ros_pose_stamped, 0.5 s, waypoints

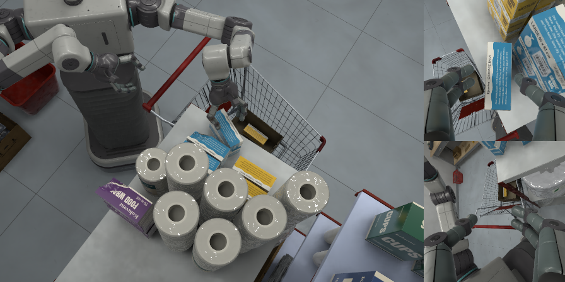R 362 172 1451, 2 70 -71, 56 -60 -58, 53, tips 0 -36 145, 12 35 147, -12 34 147. L 546 444 1413, 47 15 -87, 30 -95 -1, 63, tips 0 41 145, 12 -40 147, -12 -40 147. Camera 1011 217 2592, -32 13 -94, 20 98 6
right_pose: {position: {x: 0.3622, y: 0.1715, z: 1.4508}, orientation: {x: -0.886, y: -0.265, z: -0.119, w: 0.362}}
right_gripper: {position: 0.0531}
right_thumb: {thumb_x: 0.0000, thumb_y: -0.0356, thumb_z: 0.1455}
right_index: {index_x: 0.0115, index_y: 0.0348, index_z: 0.1468}
right_middle: {middle_x: -0.0115, middle_y: 0.0345, middle_z: 0.1466}
left_pose: {position: {x: 0.5458, y: 0.4445, z: 1.4130}, orientation: {x: -0.956, y: -0.144, z: -0.252, w: 0.042}}
left_gripper: {position: 0.0634}
left_thumb: {thumb_x: 0.0000, thumb_y: 0.0407, thumb_z: 0.1455}
left_index: {index_x: 0.0115, index_y: -0.0399, index_z: 0.1467}
left_middle: {middle_x: -0.0115, middle_y: -0.0397, middle_z: 0.1469}

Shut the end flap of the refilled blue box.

right_pose: {position: {x: 0.3601, y: 0.1728, z: 1.4511}, orientation: {x: -0.886, y: -0.265, z: -0.119, w: 0.362}}
right_gripper: {position: 0.0537}
right_thumb: {thumb_x: 0.0000, thumb_y: -0.0362, thumb_z: 0.1455}
right_index: {index_x: 0.0115, index_y: 0.0349, index_z: 0.1468}
right_middle: {middle_x: -0.0115, middle_y: 0.0344, middle_z: 0.1466}
left_pose: {position: {x: 0.4629, y: 0.4821, z: 1.4370}, orientation: {x: -0.955, y: -0.146, z: -0.254, w: 0.042}}
left_thumb: {thumb_x: 0.0000, thumb_y: 0.0410, thumb_z: 0.1455}
left_index: {index_x: 0.0115, index_y: -0.0395, index_z: 0.1468}
left_middle: {middle_x: -0.0115, middle_y: -0.0400, middle_z: 0.1469}
